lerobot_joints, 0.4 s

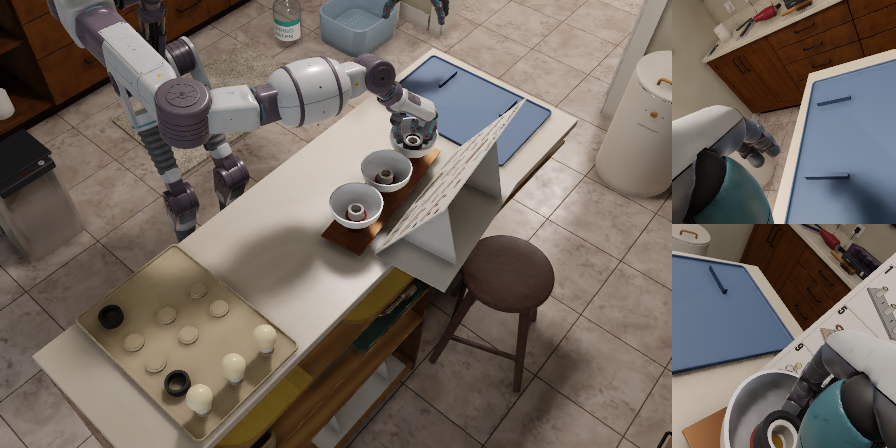R joints 104 0 -92 81 62 -55 38, 687 354 96, -2 1 -100, 64 77 -1, 28, tips 21 25 153, 22 91 155, 9 56 79. L joints 119 119 -95 137 55 -77 66, 382 612 194, 0 0 -100, -71 -71 0, 119, tips 22 22 148, 30 -138 149, 6 -138 150. Torso joints 491. Camera 1557 -551 1267, -50 38 -78, 60 80 0
{"right_j1.pos": 103.8, "right_j2.pos": 0.4, "right_j3.pos": -92.5, "right_j4.pos": 81.0, "right_j5.pos": 61.9, "right_j6.pos": -55.1, "right_j7.pos": 38.0, "right_grip.pos": 24, "right_thumb_x.pos": 20.7, "right_thumb_y.pos": 24.8, "right_thumb_z.pos": 153.1, "right_index_x.pos": 21.8, "right_index_y.pos": 90.6, "right_index_z.pos": 154.9, "right_middle_x.pos": 9.0, "right_middle_y.pos": 56.3, "right_middle_z.pos": 78.9, "left_j1.pos": 118.8, "left_j2.pos": 119.3, "left_j3.pos": -94.8, "left_j4.pos": 137.0, "left_j5.pos": 55.4, "left_j6.pos": -77.0, "left_j7.pos": 65.8, "left_grip.pos": 100, "left_thumb_x.pos": 21.8, "left_thumb_y.pos": 22.0, "left_thumb_z.pos": 147.5, "left_index_x.pos": 30.4, "left_index_y.pos": -137.9, "left_index_z.pos": 148.7, "left_middle_x.pos": 5.7, "left_middle_y.pos": -138.0, "left_middle_z.pos": 149.7, "t1.pos": 490.7}

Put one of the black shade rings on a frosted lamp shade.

{"right_j1.pos": 103.0, "right_j2.pos": -6.6, "right_j3.pos": -92.9, "right_j4.pos": 80.2, "right_j5.pos": 45.6, "right_j6.pos": -80.7, "right_j7.pos": 83.1, "right_grip.pos": 11, "right_thumb_x.pos": 23.0, "right_thumb_y.pos": 33.8, "right_thumb_z.pos": 151.9, "right_index_x.pos": 22.8, "right_index_y.pos": 81.1, "right_index_z.pos": 153.7, "right_middle_x.pos": 9.1, "right_middle_y.pos": 56.4, "right_middle_z.pos": 78.9, "left_j1.pos": 118.7, "left_j2.pos": 119.3, "left_j3.pos": -95.0, "left_j4.pos": 136.9, "left_j5.pos": 55.2, "left_j6.pos": -76.9, "left_j7.pos": 65.8, "left_grip.pos": 100, "left_thumb_x.pos": 21.3, "left_thumb_y.pos": 22.5, "left_thumb_z.pos": 147.1, "left_index_x.pos": 30.3, "left_index_y.pos": -137.9, "left_index_z.pos": 148.7, "left_middle_x.pos": 5.7, "left_middle_y.pos": -138.0, "left_middle_z.pos": 149.7, "t1.pos": 491.7}
